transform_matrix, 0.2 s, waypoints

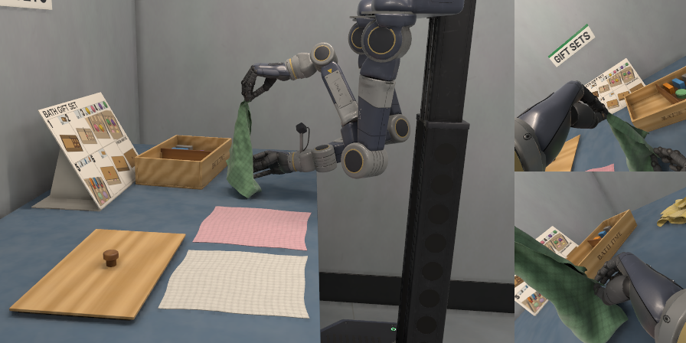R 439 -1 73, 89 37 -28, 39 -92 1, 4, tips 16 41 121, 21 58 124, 4 62 124, -12 60 122, -28 62 109. L 429 42 291, 53 -10 -84, -85 -1 -53, 0, tips 14 -43 124, 22 -48 125, 6 -50 125, -13 -47 122, -28 -49 109. Base. Camera 262 1563 475, 9 -96 -26, -100 -10 2
right matrix: 0.254 0.385 0.887 0.439 0.112 -0.923 0.369 -0.001 0.961 0.005 -0.278 0.073; gripper: 0.004; thumb: 0.016 0.041 0.121; index: 0.021 0.058 0.124; middle: 0.004 0.062 0.124; ring: -0.012 0.060 0.122; little: -0.028 0.062 0.109
left matrix: -0.040 -0.847 0.530 0.429 -0.995 -0.013 -0.095 0.042 0.088 -0.531 -0.843 0.291; gripper: 0.000; thumb: 0.014 -0.043 0.124; index: 0.022 -0.048 0.125; middle: 0.006 -0.050 0.125; ring: -0.013 -0.047 0.122; little: -0.028 -0.049 0.109
base: 0.000 0.000 0.000

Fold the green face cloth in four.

right matrix: 0.258 0.394 0.882 0.440 0.116 -0.919 0.377 -0.002 0.959 0.005 -0.283 0.073; gripper: 0.000; thumb: 0.016 0.044 0.121; index: 0.020 0.057 0.123; middle: 0.004 0.060 0.124; ring: -0.012 0.058 0.122; little: -0.028 0.059 0.109
left matrix: -0.038 -0.855 0.517 0.429 -0.995 -0.013 -0.095 0.042 0.087 -0.518 -0.851 0.291; thumb: 0.020 -0.077 0.105; index: 0.018 -0.029 0.115; middle: 0.005 -0.040 0.120
